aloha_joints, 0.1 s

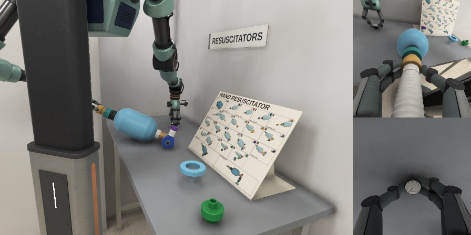R joints 36 -6 35 -5 -71 148, 568 -178 26, 0 0 -100, -80 -60 0, 26, tips 0 -22 144, 12 21 146, -12 21 146. L joints -37 21 112 83 -67 7, 243 119 152, 14 -87 -48, -94 -27 20, 31, tips 0 24 144, 12 -25 146, -12 -24 145. Torso joints 937. Base. Camera -660 -511 396, 94 24 -25, 26 -96 4
[-0.643, 0.371, 1.953, 1.448, -1.175, 0.116, 0.25, 0.000, 0.024, 0.144, 0.012, -0.025, 0.146, -0.012, -0.024, 0.145, 0.622, -0.097, 0.608, -0.079, -1.234, 2.576, 0.21, 0.000, -0.022, 0.144, 0.012, 0.021, 0.146, -0.012, 0.021, 0.146, 0.937, 0.000, 0.000, 0.000]

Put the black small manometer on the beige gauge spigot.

[-0.644, 0.371, 1.955, 1.447, -1.174, 0.115, 0.13, 0.000, -0.014, 0.123, 0.012, 0.008, 0.131, -0.012, 0.007, 0.132, 0.621, -0.097, 0.609, -0.078, -1.235, 2.575, 0.07, 0.000, 0.016, 0.121, 0.012, -0.011, 0.131, -0.012, -0.011, 0.131, 0.937, 0.000, 0.000, 0.000]
